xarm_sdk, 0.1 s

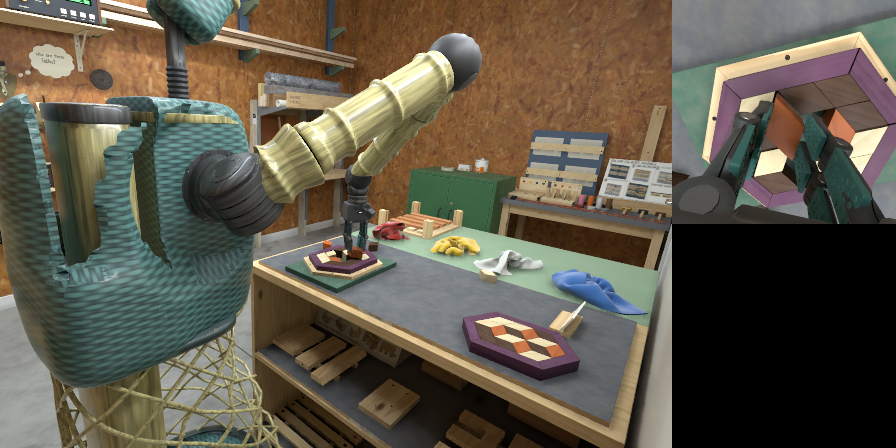R 597 -49 104, 0 -1 -100, -89 45 0, 34. Base. Camera -304 -841 508, 69 68 -27, 71 -70 4
arm.set_servo_cartesian([596.9, -49.0, 104.2, -179.8, -0.6, -116.8])
arm.set_gripper_position(255)
base.move(0.0, 0.0, 0.0)

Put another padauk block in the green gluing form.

arm.set_servo_cartesian([596.8, -48.4, 96.2, -179.9, -0.6, -117.2])
arm.set_gripper_position(211)
